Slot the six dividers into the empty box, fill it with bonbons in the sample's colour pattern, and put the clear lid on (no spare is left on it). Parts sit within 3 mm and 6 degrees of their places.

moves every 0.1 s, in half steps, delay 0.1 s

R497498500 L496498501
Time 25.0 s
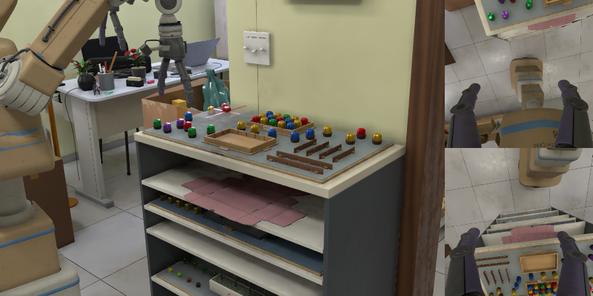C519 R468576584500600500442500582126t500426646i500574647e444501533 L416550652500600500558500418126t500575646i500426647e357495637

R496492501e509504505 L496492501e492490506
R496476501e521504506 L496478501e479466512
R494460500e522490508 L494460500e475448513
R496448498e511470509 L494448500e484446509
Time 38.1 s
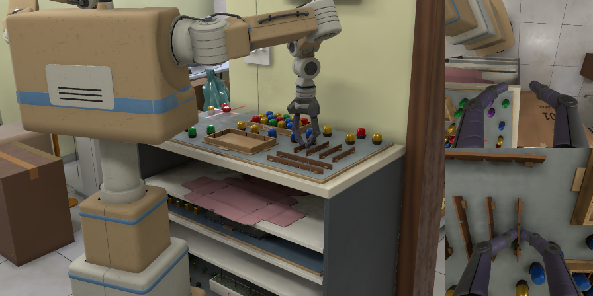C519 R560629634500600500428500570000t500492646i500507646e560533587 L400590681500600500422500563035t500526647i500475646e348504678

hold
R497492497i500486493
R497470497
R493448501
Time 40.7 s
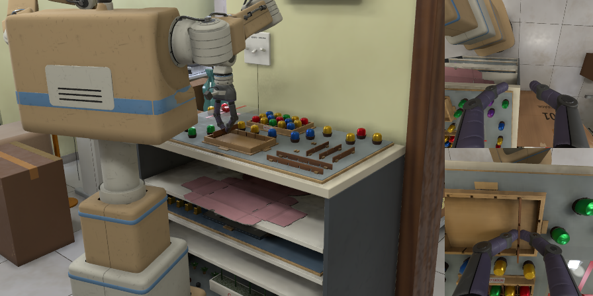C519 R499623663500600500428500570000t500492645i500507646e527530623 L399590681500600499422500563035t500526647i500475646e348504678

hold
hold
hold
R502500496501500502500
R503504497505500506500
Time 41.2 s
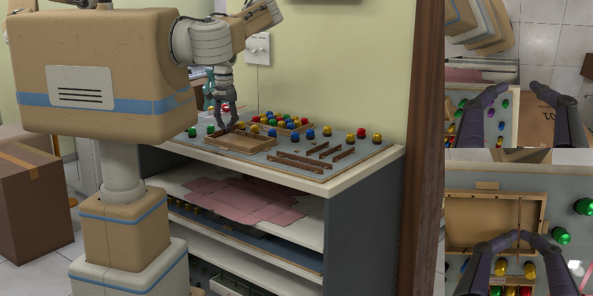C519 R500623662500600500428500570000t500492645i500507646e528530622 L399590681500600499422500563035t500526647i500475646e348504678

R503506497506500508500
R502508496
R502508496
R500508497
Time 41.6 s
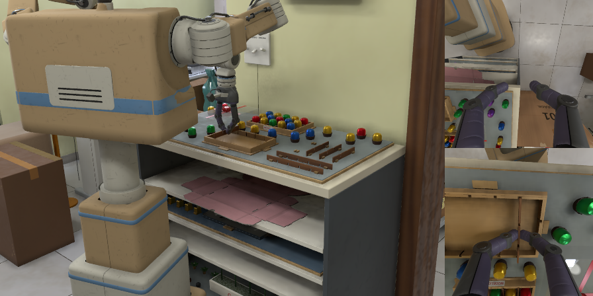C519 R500625662496600503428495570000t500492645i500507646e531532621 L400590681500600499422500563035t500526647i500475646e348504678

R500510497
R499510496
R500510497
R500508497
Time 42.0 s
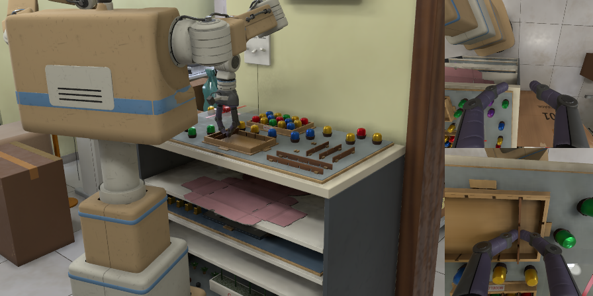C519 R500628662496600503428496570000t500492645i500507646e531533621 L399590681500600499422500563035t500526647i500475646e348504678

R500506497
hold
hold
R500498497
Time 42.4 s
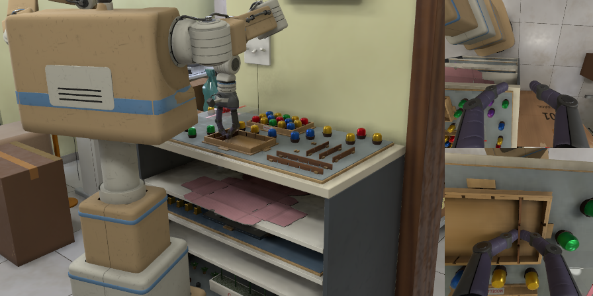C519 R500629662496600503428496570000t500493645i500507646e531534621 L399590681500600499422500563035t500526647i500475646e348504678

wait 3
Rt500506497i500491496
Rt500501500i500498500
Rt500498500i500502500
Rt500496500i500503500
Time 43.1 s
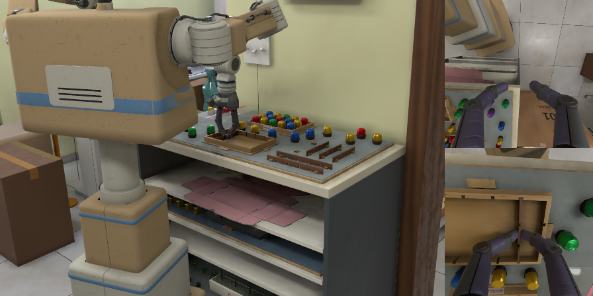C519 R500629662496600503428495570000t500492646i500509647e531534621 L399590681500600499422500563035t500526647i500475646e348504678

Rt500494500i500506500
Rt500493501i500506500
Rt500493501i500504500
Rt500494501
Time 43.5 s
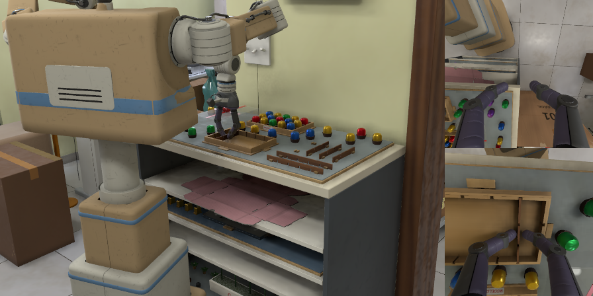C519 R500629662496600503428495570011t500486645i500514646e531534621 L399590681500600499422500563035t500526647i500475646e348504678

R500490497t500495501
R500468497t500496501
R506450495t500500501
R523444484t500502500
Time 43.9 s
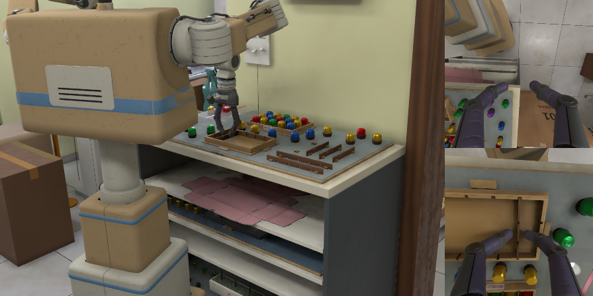C519 R500623662496600503428495570016t500482646i500515646e532531620 L399590681500600499422500563035t500526647i500475646e348504678

R545454473
R572472458499500498500t500502499
R591488450t500501500
R601496443e561492439
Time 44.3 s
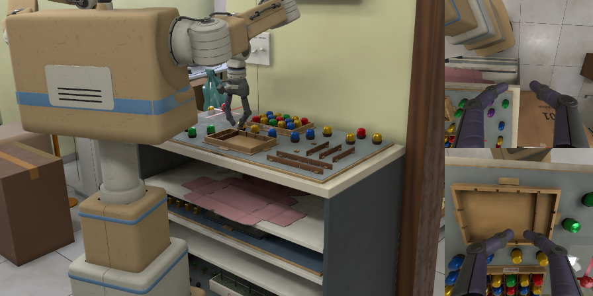C519 R513617655497600503428496570014t500484646i500515646e542526611 L399590681500600499422500563035t500526647i500475646e348504678

R600498442499500498500e555492435
R599498443497500497500e550494435
R599500443
R600498445
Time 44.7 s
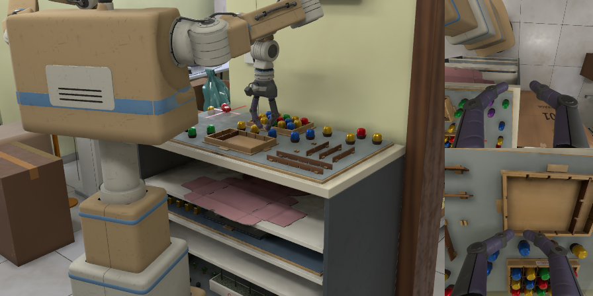C519 R534617644498600502428497570014t500484646i500515646e554525597 L400590681500600499422500563035t500526647i500475646e348504678

R600500445497500497500
R599500443
R597500444
R590502448e517502452
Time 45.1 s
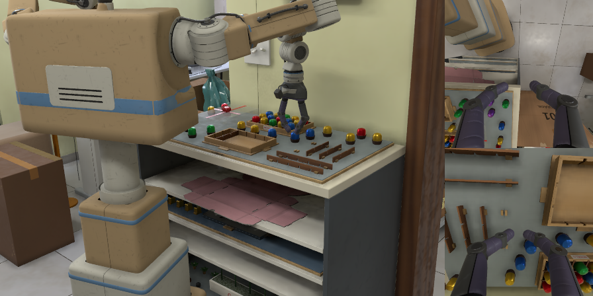C519 R555618633498600501428498569014t500484646i500515646e561527583 L400590681500600499422500563035t500526647i500475646e348504678

R579508454499500496500
R557514468
R531516481
R511508491499500498500
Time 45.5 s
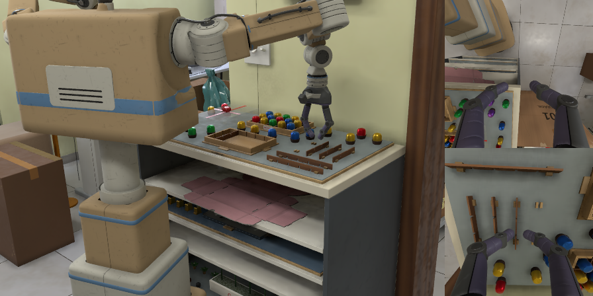C519 R568621626500600500428500569014t500484646i500515646e563528577 L400590681500600500422500563035t500526647i500475646e348504678

R500500497
hold
hold
hold
hold
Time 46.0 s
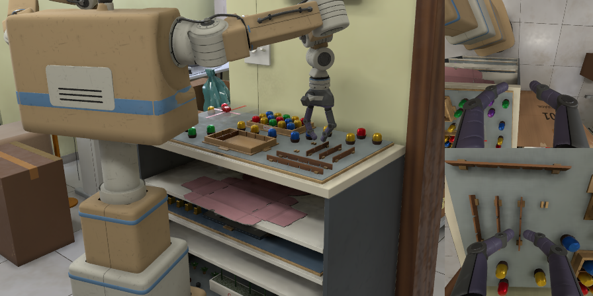C519 R568622626500600500428500569014t500484646i500515646e563528577 L400590681500600500422500563035t500526647i500475646e348504678

R494496500
R493496501
hold
hold
hold
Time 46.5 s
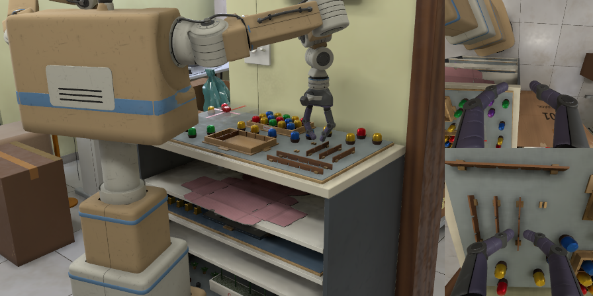C519 R568621626500600500428500569014t500484646i500515646e563528577 L400590681500600500422500563035t500526647i500475646e348504678

R499514498
R499532498
R499538498e500530513
R499528498e502526506
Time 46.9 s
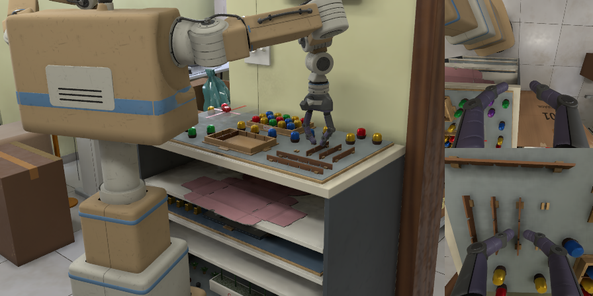C519 R568627626500600500428500569014t500484646i500515646e563532579 L400590681500600500422500563035t500526647i500475646e348504678

R497516500
R499504498
hold
hold
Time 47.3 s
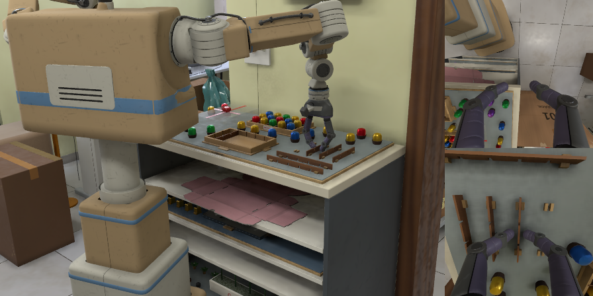C519 R568629626500600500428500569014t500484646i500515646e563534579 L400590681500600500422500563035t500526647i500475646e348504678

Rt500506500i500495500
hold
Rt500506500i500495500
Rt500506500i500495500
Rt500505500i500495500
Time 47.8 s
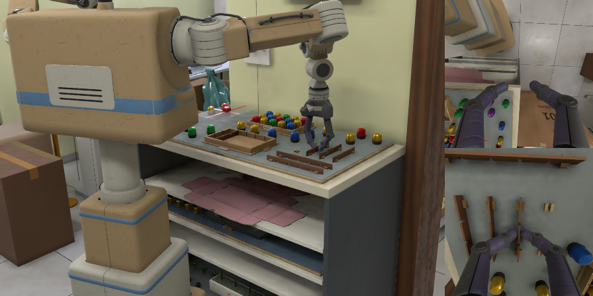C519 R568629626500600500428500569002t500491646i500510647e563534579 L400590681500600500422500563035t500526647i500475646e348504678

Rt500501499i500499499
Rt500505497i500493496
Rt500509495i500487493
R496492498t500511495i500484493
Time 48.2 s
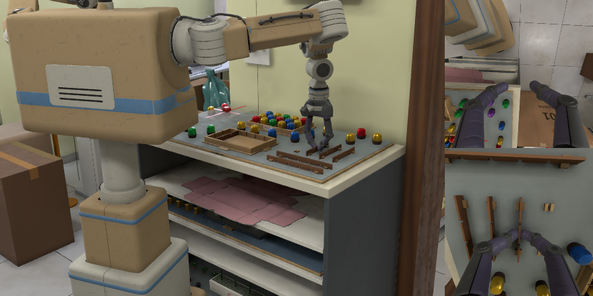C519 R568629626500600500428500569000t500493646i500508646e563534579 L400590681500600500422500563035t500526647i500475646e348504678

R496474498i500485493
R494452500
R484442506
R466448516
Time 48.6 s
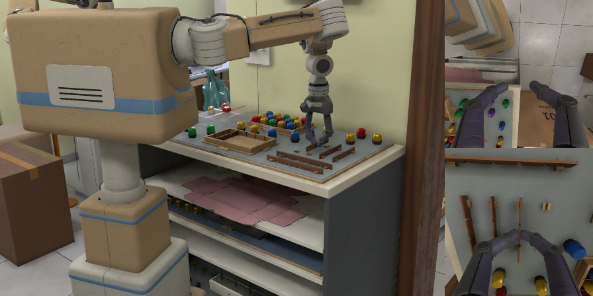C519 R567623626500600500428500570000t500493646i500508646e563530577 L400590681500600500422500563035t500526647i500475646e348504678

R439466527
R419482537
R405494543e478494561
R402496546e471494569
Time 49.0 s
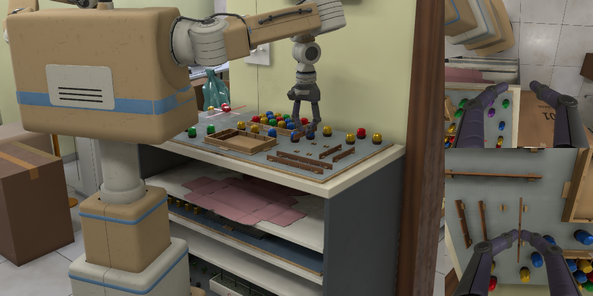C519 R555618632501600500428500569000t500493646i500508646e560528585 L400590681500600500422500563035t500526647i500475646e348504678

R399496548e469492568
R400498545
R403498543
R400498545e447488573
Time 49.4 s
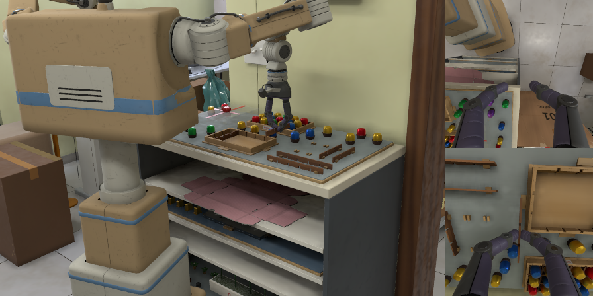C519 R534618642501600500428501569000t500493646i500508646e553527599 L400590681500600500422500563035t500526647i500475646e348504678

R402496546e440484571
R407498544e439494567
R413504539e441504560
R428512532e446512551
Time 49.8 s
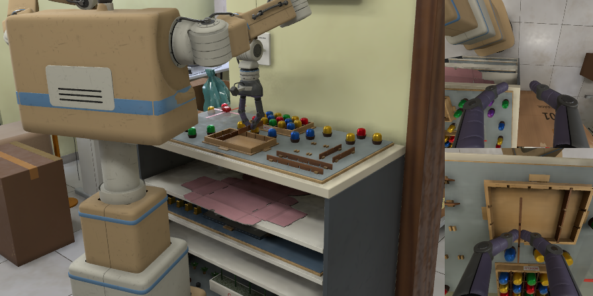C519 R515618652501600500428501569000t500493646i500508646e540525613 L399590681500600500422500563035t500526647i500475646e348504678

R456520519
R478526508
R494518500
hold
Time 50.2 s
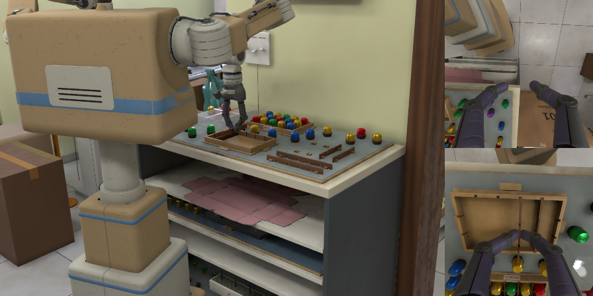C519 R506623656501600500428501569000t500493646i500508646e535529618 L399590681500600499422500563035t500526647i500475646e348504678

hold
hold
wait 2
R503498497
R505498496
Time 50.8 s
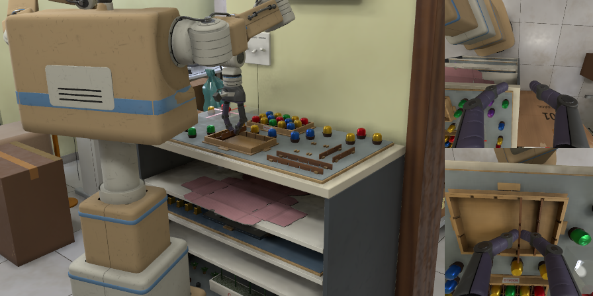C519 R506623656500600500428500569000t500493646i500508646e535529618 L399590681500600499422500563035t500526647i500475646e348504678

hold
hold
hold
R500500497501500502500
R502504496
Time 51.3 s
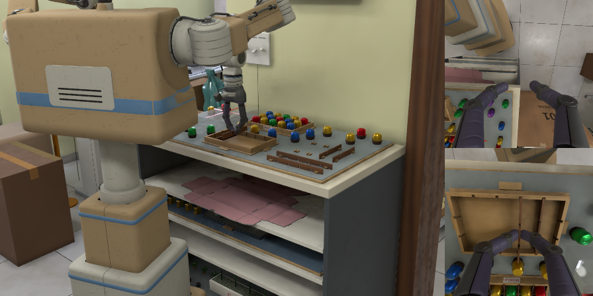C519 R507623656500600500428500569000t500493646i500508646e536529617 L399590681500600499422500563035t500526647i500475646e348504678

R502506496503500503500
R502508496
R500510497
R500510497
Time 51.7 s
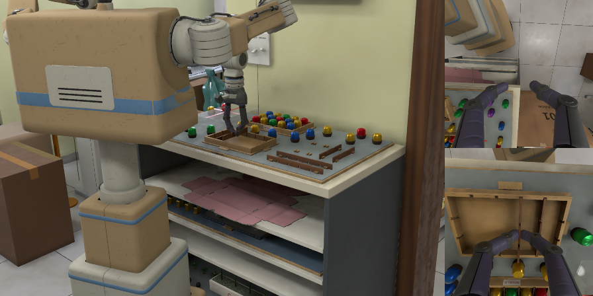C519 R507625655499600501428498569000t500493646i500508646e537531617 L399590681500600499422500563035t500526647i500475646e348504678

R500508497
R500508497
R500508497
R500510497
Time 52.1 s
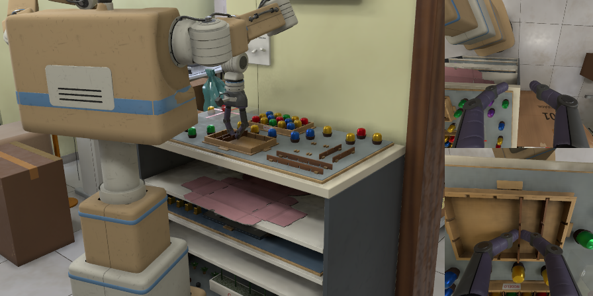C519 R507627655499600501428498569000t500493646i500508646e537532617 L399590681500600499422500563035t500526647i500475646e348504678

R500508497
hold
R500498497
hold
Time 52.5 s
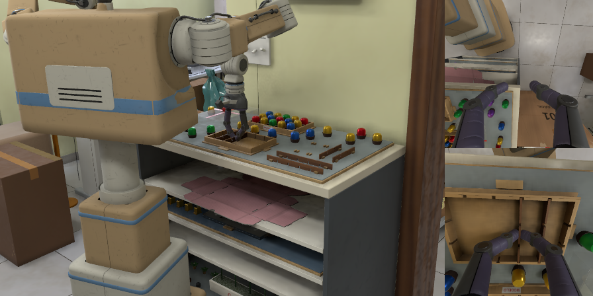C519 R507629655499600501428498569000t500494646i500508646e537533617 L399590681500600499422500563035t500526647i500475646e348504678

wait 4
Rt500508497i500488495
Rt500503499i500495498
Rt500499500i500501500
Rt500497500i500503500
Rt500495500i500504500
Rt500492500i500506500
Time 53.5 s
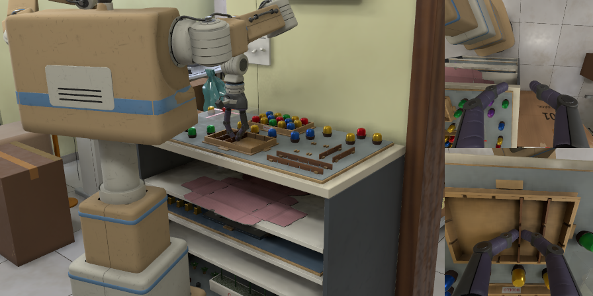C519 R507629655499600501428498569002t500492646i500510646e537533617 L399590681500600499422500563035t500526647i500475646e348504678

Rt500491500i500504500
Rt500492500
R497494497
R499476496t500497501
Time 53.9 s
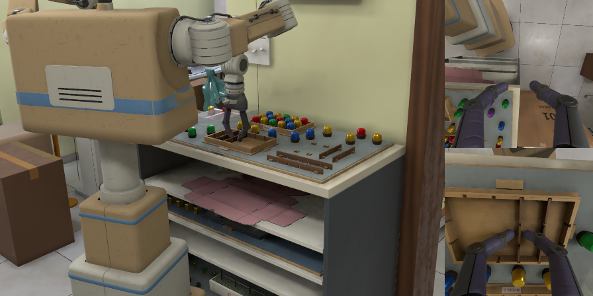C519 R507629655499600501428498569015t500482645i500515646e537533617 L399590681500600499422500563035t500526647i500475646e348504678

R502454496t500501501
R517446489t500503500
R534450479
R563466463t500502500
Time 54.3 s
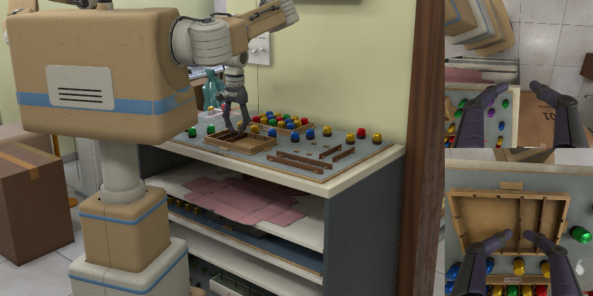C519 R509620654499600501428498569015t500483646i500515646e541527613 L399590681500600499422500563035t500526647i500475646e348504678

R585482452499500498500
R600494442
R600498442e550492429
R600498442e546496427
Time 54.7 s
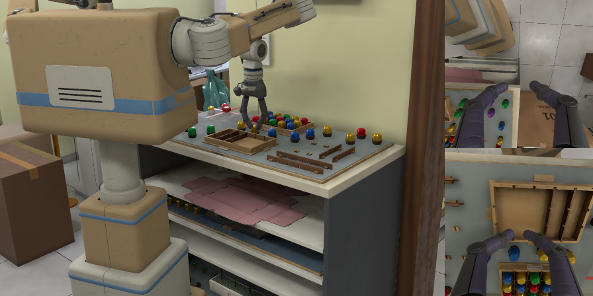C519 R527617645499600501428499570014t500484646i500515646e553525599 L400590681500600499422500563035t500526647i500475646e348504678

R597498444e540502430
R600500442499500498500e534506432
R600500442
R597498442
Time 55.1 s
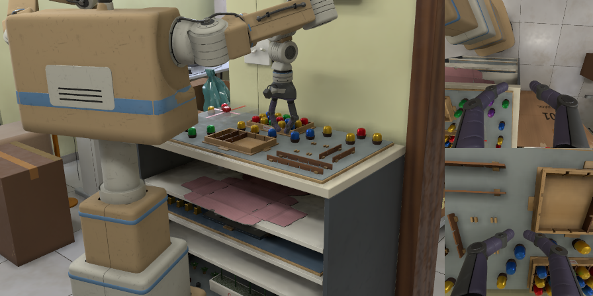C519 R548618633499600501428499569014t500484646i500515646e560526583 L400590681500600499422500563035t500526647i500475646e348504678

R599498443
R594502447
R588506449497500497500
R564510462
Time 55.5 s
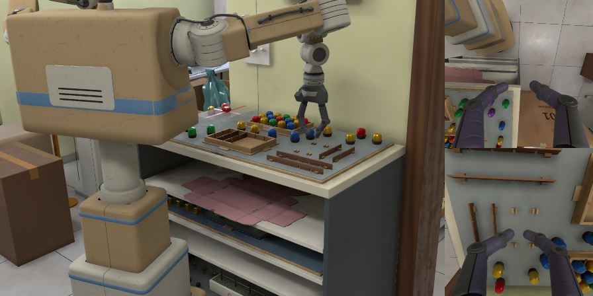C519 R568618622499600501428499569014t500484646i500515646e564528572 L400590681500600500422500563035t500526647i500475646e348504678

R541516474
R518512487
hold
hold
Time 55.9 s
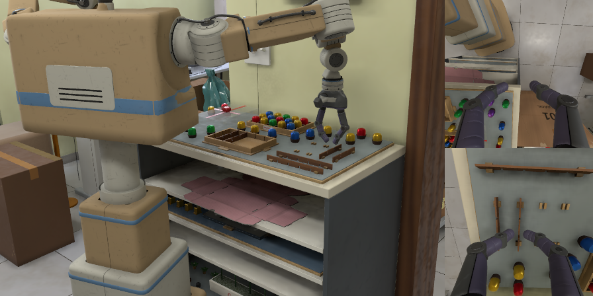C519 R576622618500600500428500569014t500484646i500515646e565530570 L400590681500600500422500563035t500526647i500475646e348504678

hold
hold
hold
R496496501
R494496502
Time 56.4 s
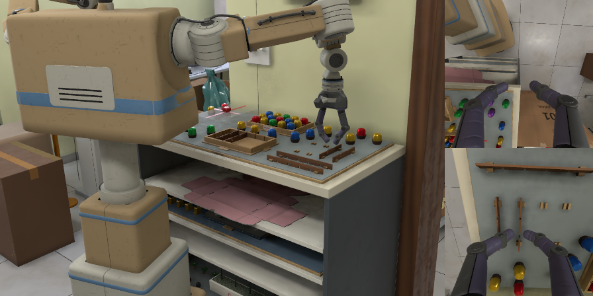C519 R576621618500600500428500569014t500484646i500515646e564530570 L400590681500600500422500563035t500526647i500475646e348504678

hold
hold
hold
R499516498
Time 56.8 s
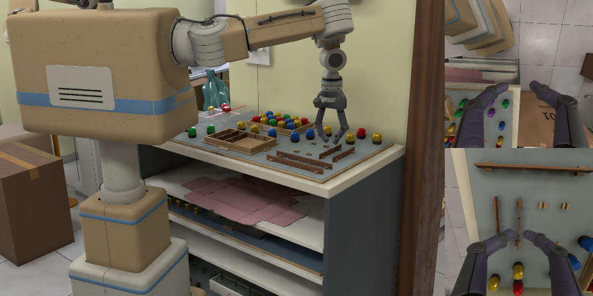C519 R576621618500600500428500569014t500484646i500515646e564530570 L400590681500600500422500563035t500526647i500475646e348504678

R499532498
R499536498
R497528500
R497516500
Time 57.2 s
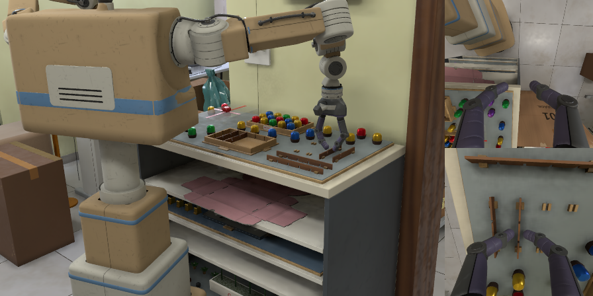C519 R576628618500600499428500569014t500484646i500515646e565533572 L400590681500600500422500563035t500526647i500475646e348504678

hold
hold
hold
Rt500505500i500496500
hold
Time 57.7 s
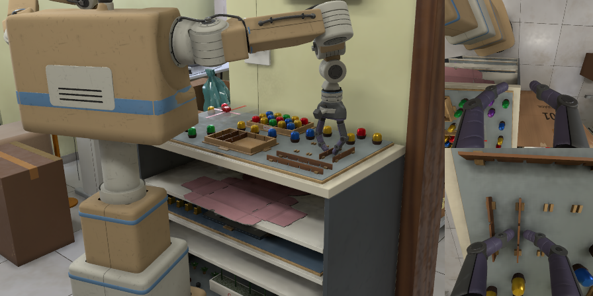C519 R576629618500600500428500569012t500486646i500514646e565534572 L400590681500600500422500563035t500526647i500475646e348504678

Rt500505500i500496500
Rt500505500i500496500
Rt500505500i500496500
Rt500505500i500496500
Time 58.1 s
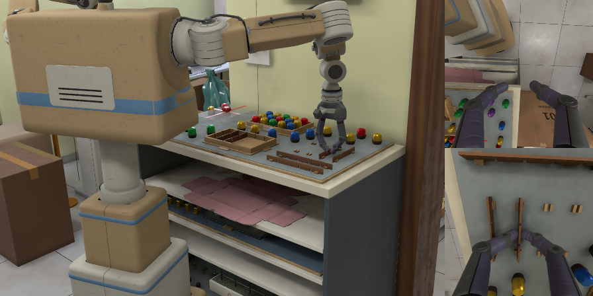C519 R576629618500600500428500569001t500492646i500510647e565534572 L400590681500600500422500563035t500526647i500475646e348504678

R497484497t500501500i500499500
R496460498t500505497i500493497
R488444505t500509495i500487494
R475444511t500511494i500484492
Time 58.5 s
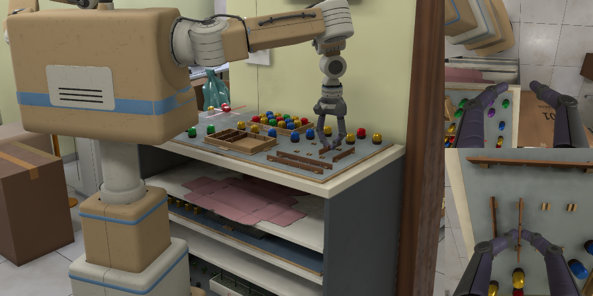C519 R575623619500600500428500569000t500493646i500509646e565531571 L400590681500600500422500563035t500526647i500475646e348504678

R451458520500500500500
R426476533
R410490542
R399496548i500484493
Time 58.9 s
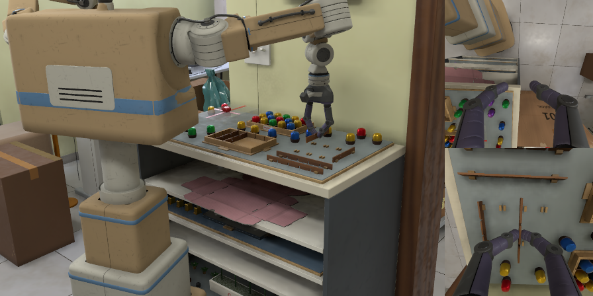C519 R562618625500600500428500569000t500494645i500508646e563528575 L400590681500600500422500563035t500526647i500475646e348504678

R401498547
R401496547e474494572
R398496547e470490573
R401496547
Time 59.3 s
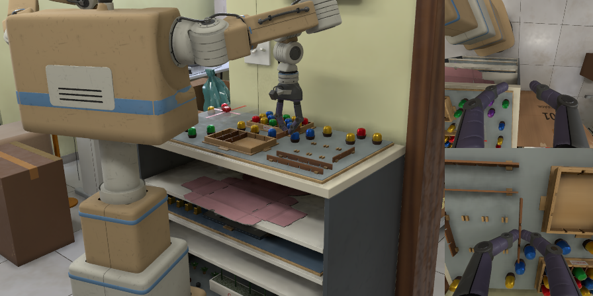C519 R542618635501600500428500569000t500494645i500508646e558527589 L400590681500600500422500563035t500526647i500475646e348504678

R401498547
R401498547e448492581
R407502542e444486573
R416506540e445490565
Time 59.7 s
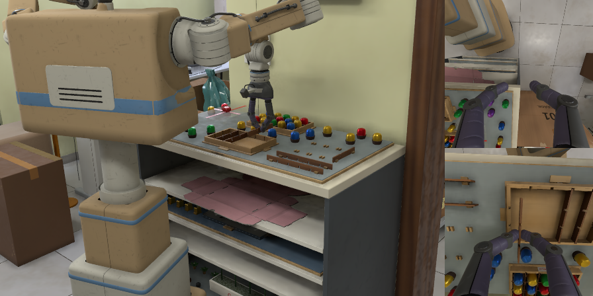C519 R522618645501600500428501569000t500494645i500508646e548525605 L400590681500600500422500563035t500526647i500475646e348504678

R438516529e457510549
R466524516
R487524503
hold
